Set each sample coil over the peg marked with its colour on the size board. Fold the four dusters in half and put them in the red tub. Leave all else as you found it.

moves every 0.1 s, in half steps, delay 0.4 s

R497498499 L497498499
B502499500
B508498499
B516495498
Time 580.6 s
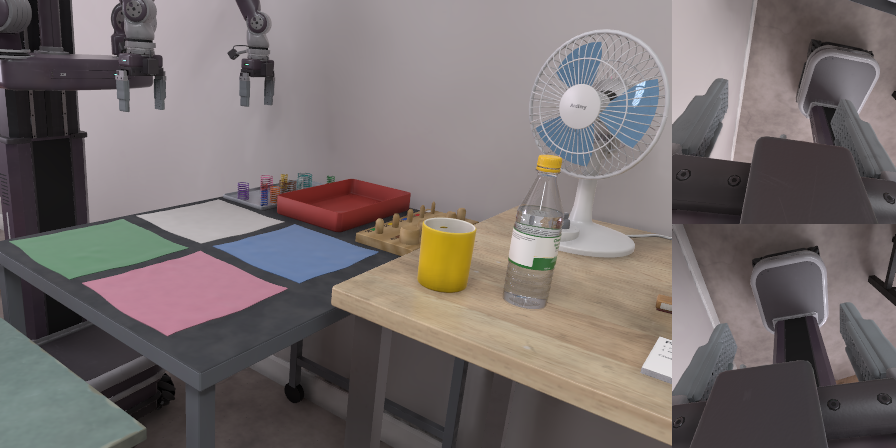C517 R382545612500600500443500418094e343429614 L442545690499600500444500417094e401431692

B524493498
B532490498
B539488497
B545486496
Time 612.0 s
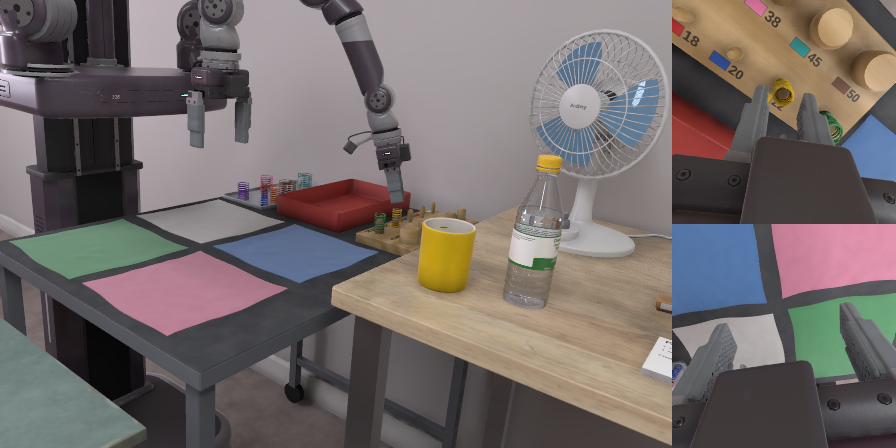C517 R450545512500600500437500422094e410429517 L540581575526597495482500402028e487467585

Re502500499 L419494570501482502500e461478538
Re504500498 L414494568501480502503e443486538
Re504500498 L411492563501480502500e429492533
Re504500498 L408492558501480502500e421494529
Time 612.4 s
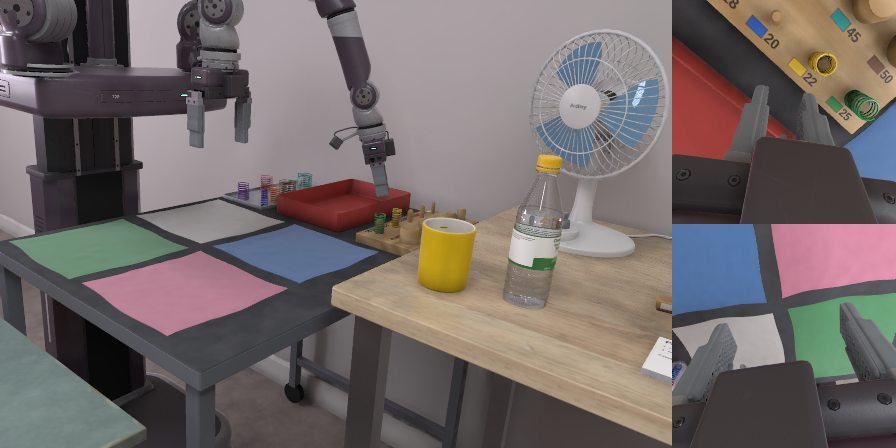C517 R450544512500600500437500422094e410429517 L531580586526597498491500400028e484462590

Re504500498 L404494550502480504500e415496523
L405494543500482504500e419494516
L426494531499486503500e443492511
Re496502500 L447496520501488502500e473490509
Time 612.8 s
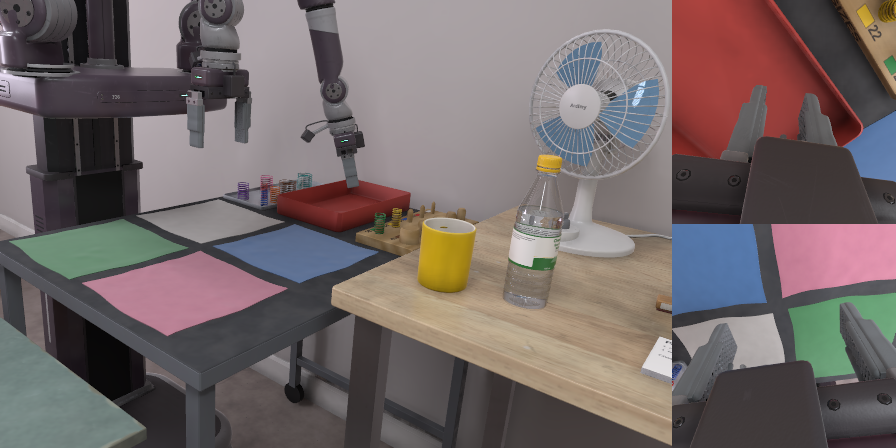C517 R450544512500600500437500422094e411429517 L512579600525597501505500400031e472458598

L458496514501490502500e488490506
Re497502499 L460496514501492502500e492488506
Re496502502 L453496513501492502500e498488510
Re494502501 L430496513501486502500e500484513
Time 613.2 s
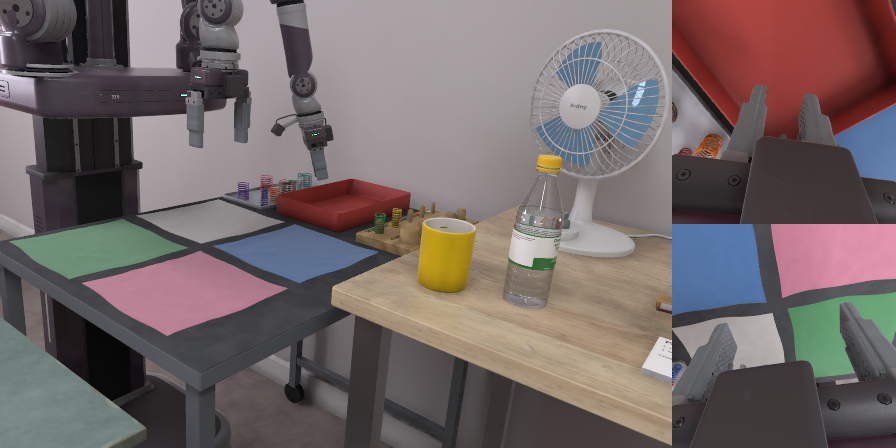C517 R450544512500600500437500422094e411429517 L494578608523597504518499402031e457456602

Re496500502 L408494513501480502503e504482521
Re498500501 L398500507501480502500e512492528
L405508499501482502500
Re498500501 L431522497501486502500e529530530
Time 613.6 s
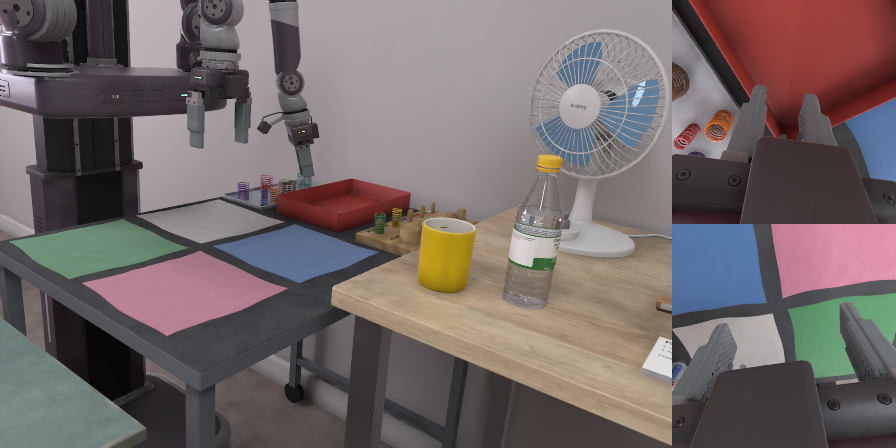C517 R450545512500600500437500422094e411429517 L484578611522597505525500403031e456454604

L461534497501492502500e544548529
L483536497501496502500e537546520
L495526498500498500500e521534510
Re508494498 L497512499
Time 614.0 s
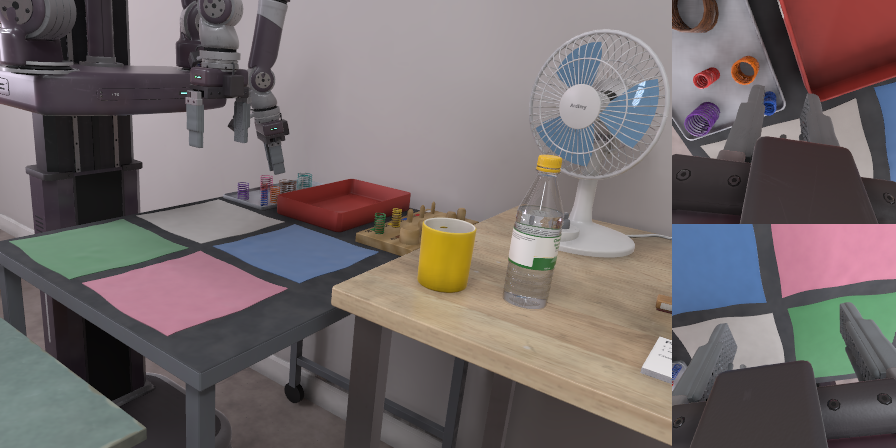C517 R450544512500600500437500422094e410430517 L464578612520598508538500408034e456452609

hold
hold
hold
L498508501
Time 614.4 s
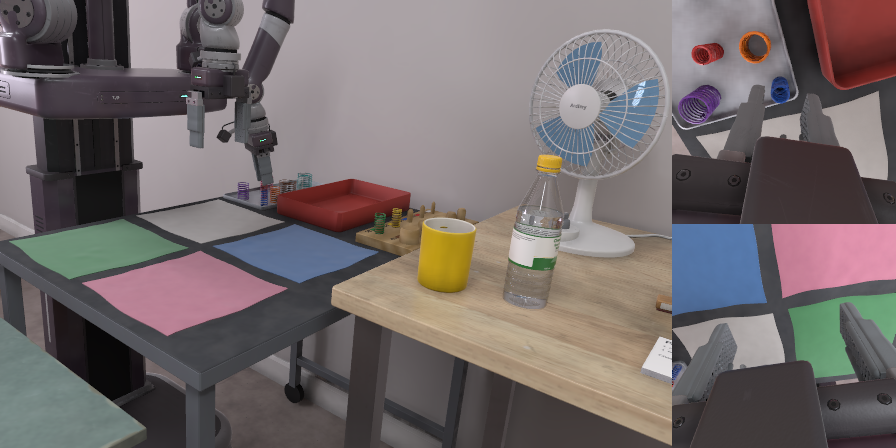C517 R450545512500600500437500422094e409431517 L459585612519598509542500409034e464461614

L496518502500498500500
L496526502e516534510
L498530501500498500500e531542513
Re500500500 L500528500e525540510
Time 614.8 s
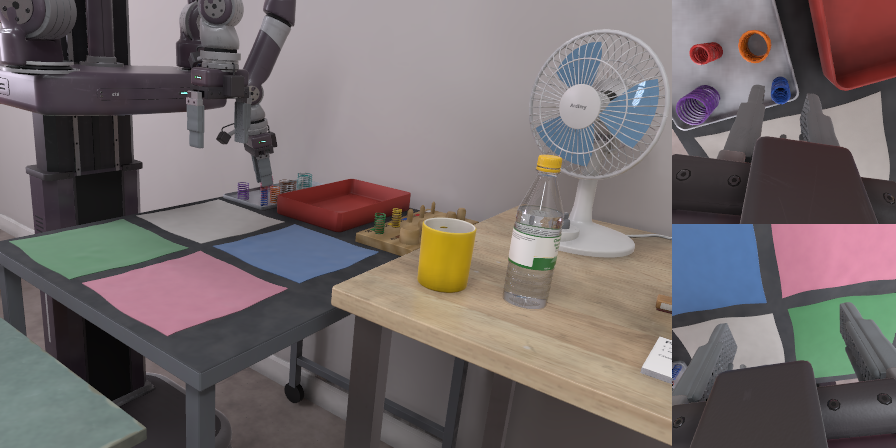C517 R450545512500600500437500422094e411430517 L459585612519598509542500409034e464462614

L497524499e517534507
Re502502499 L496520497e508526503
L497514499
L497506499
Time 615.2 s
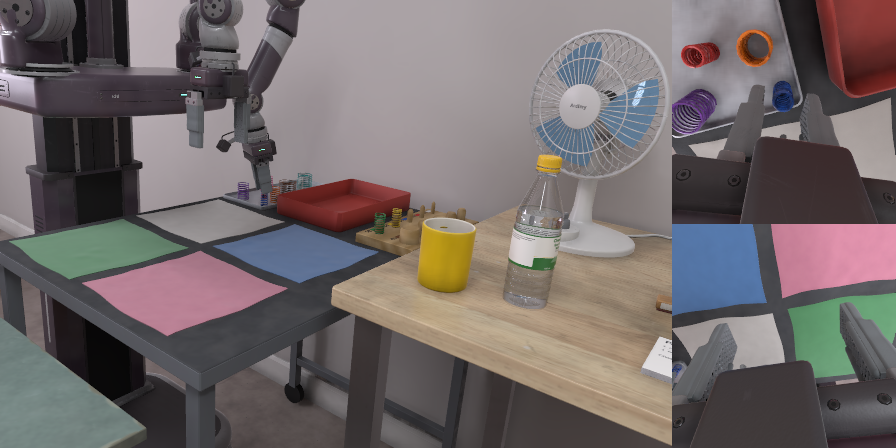C517 R450544512500600500437500422094e410430517 L459591612519598509543500410034e468469617

hold
hold
L497498499500500500497
hold
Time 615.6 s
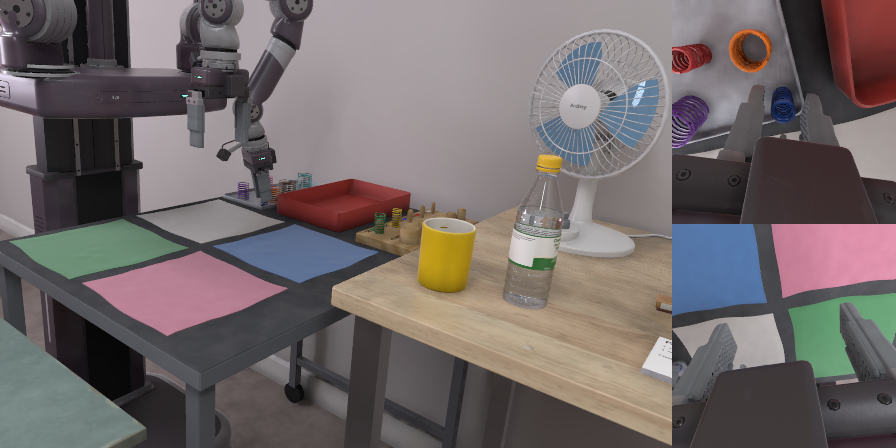C517 R450544512500600500437500422094e410430517 L459596612519598509544500410034e470475617

L497498499500500500497
hold
L499498498500500500497
hold
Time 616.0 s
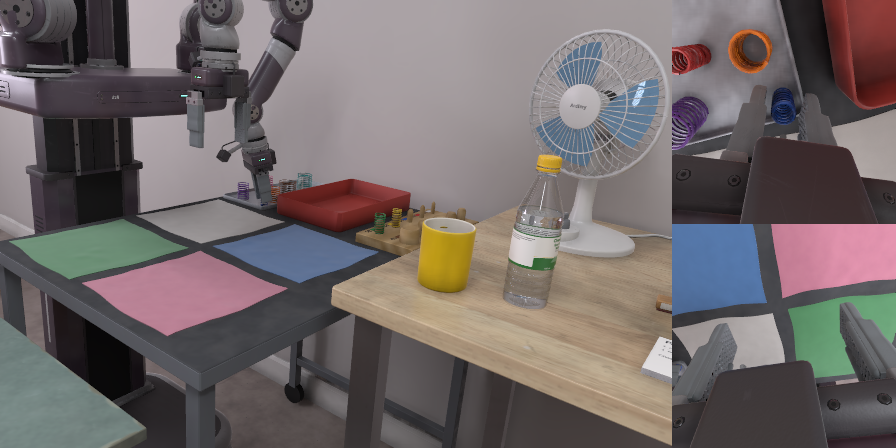C517 R450544512500600500437500422094e410430517 L459596612519598509544500410031e470475617

L498498501500500500497
hold
L497498499500500500497
hold
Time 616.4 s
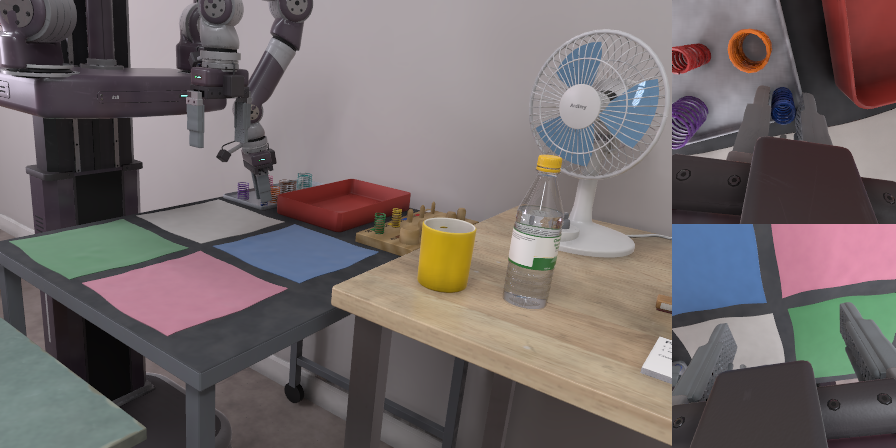C517 R450544512500600500437500422094e410430517 L459596612519598509544500410025e471475617

L499498498502500499497
hold
hold
hold
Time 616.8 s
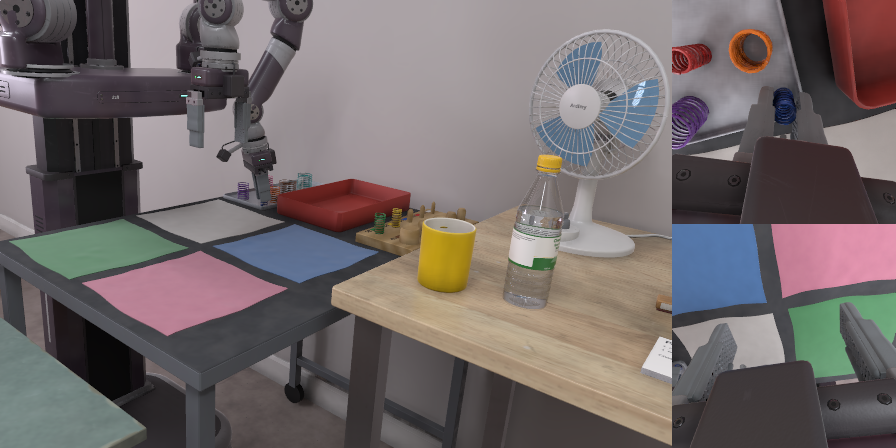C517 R450544512500600500437500422094e410430517 L459596612518598509544500410020e470475618

L497484499
L497466499
L498450501
L503438501
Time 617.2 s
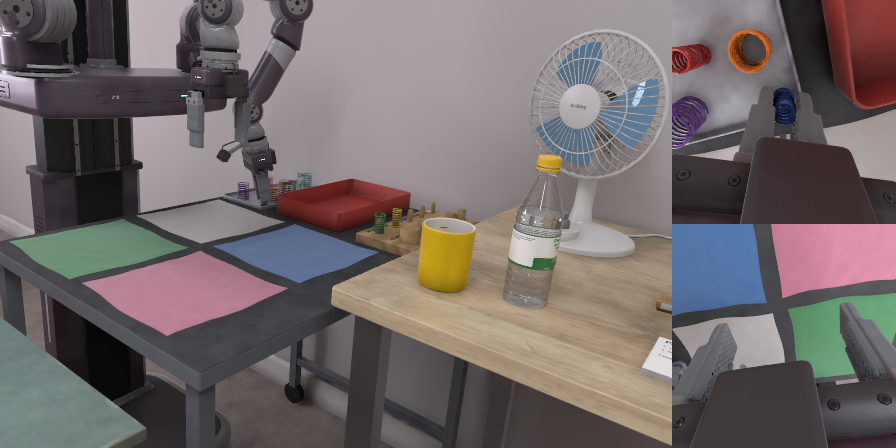C517 R450544512500600500437500422094e410430517 L459596612519598510544501410019e471475617

L524430503499504498500
L549434509500510500500
L574456510500514500500
L594480509500516500500
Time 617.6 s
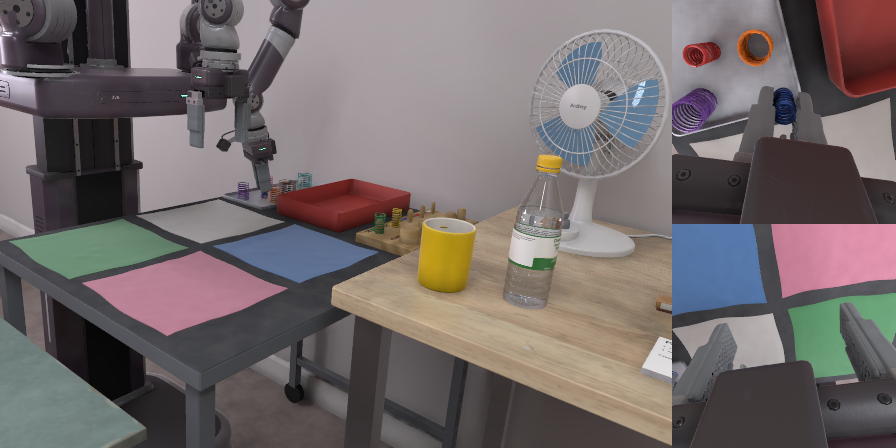C517 R450544512500600500437500422094e410430517 L459588612519598510544501410019e469468616

L600492503500516500500
L600496499500516500500
L597496493499516498500
L597496487499516498500
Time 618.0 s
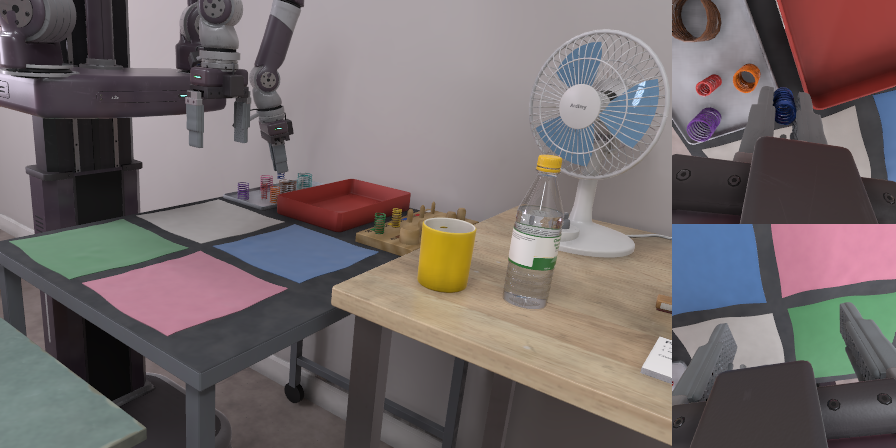C517 R450544512500600500437500422094e410430517 L471577614520598508536501407019e467452613

L596496481499514498500
L595496475499514498500
L593498471500516500500
L592498465500516500500
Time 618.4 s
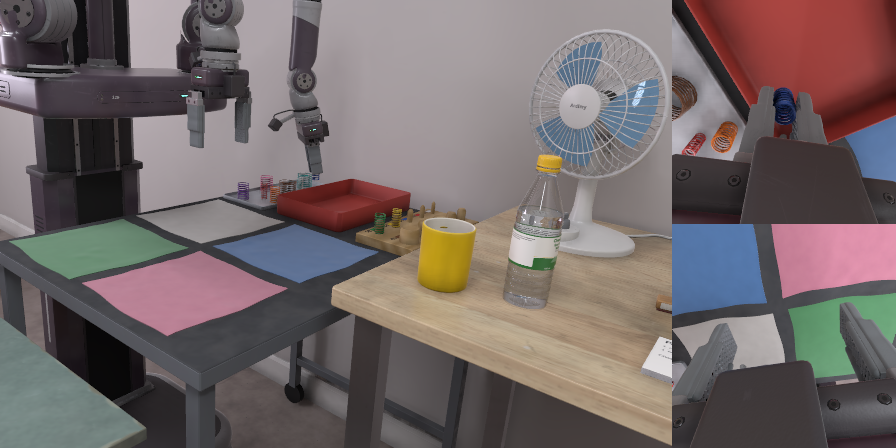C517 R450544512500600500437500422094e410430517 L494576614520598506525501403019e473451609

L591496459499514498500
L588496453501514497500
L585496450501514497500
L583496447499514498500
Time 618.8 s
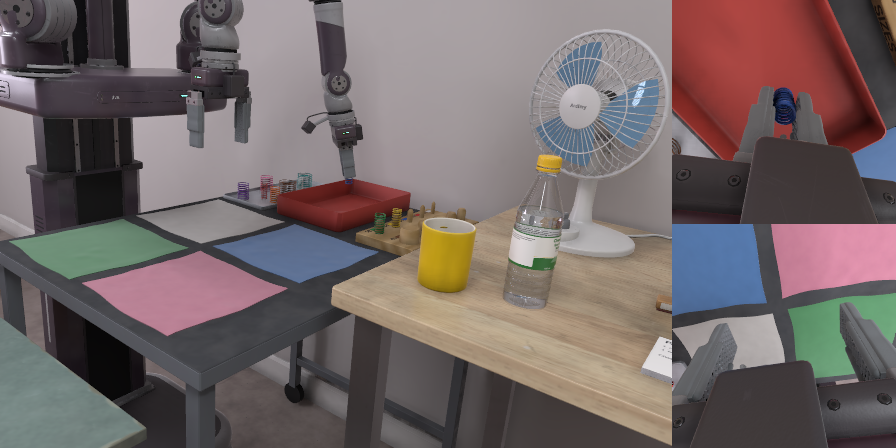C517 R450544512500600500437500422094e410430517 L515577608520598503513500401019e480453604

L578498445499514498500
L570502447499514498500
L553512458499510498500
L536520469499506498500
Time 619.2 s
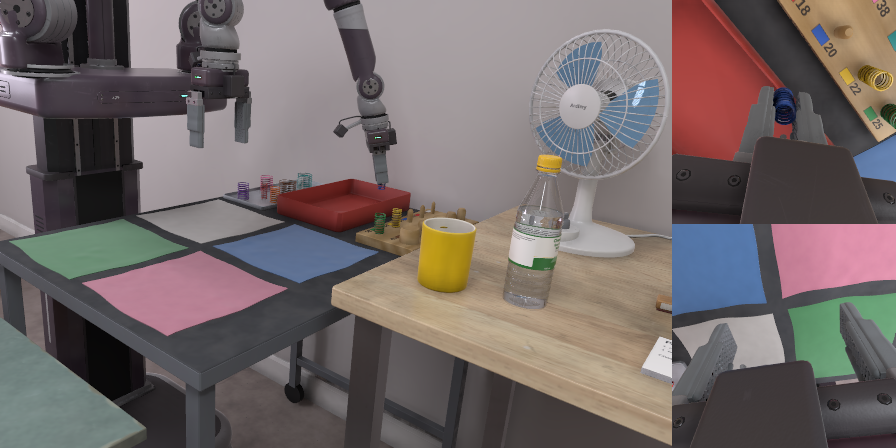C517 R450544512500600500437500422094e410430517 L535576598521598501503501400019e488459598

L516522483499504498500
L503520496
L498512501
hold
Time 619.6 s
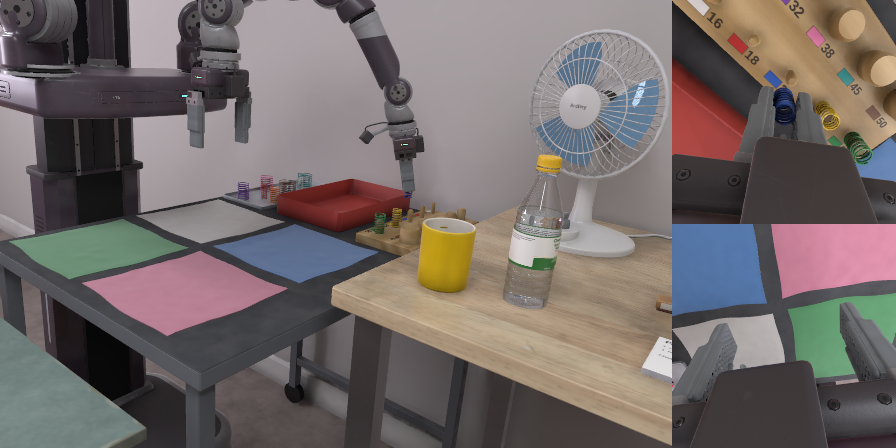C517 R450545512500600500437500422094e410430517 L549579588520598499494500400019e494466592

hold
hold
hold
hold
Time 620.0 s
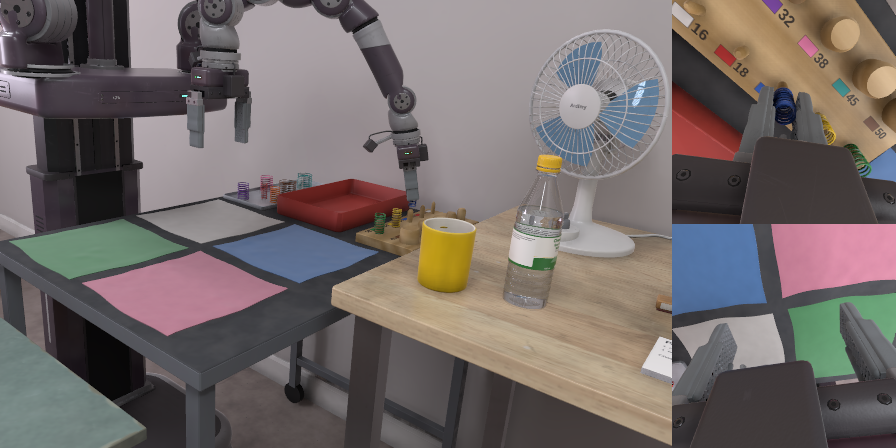C517 R450544512500600500437500422094e410430517 L551583587521598498493500400019e495471591

L496496502
hold
hold
L497498499
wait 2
L496498497
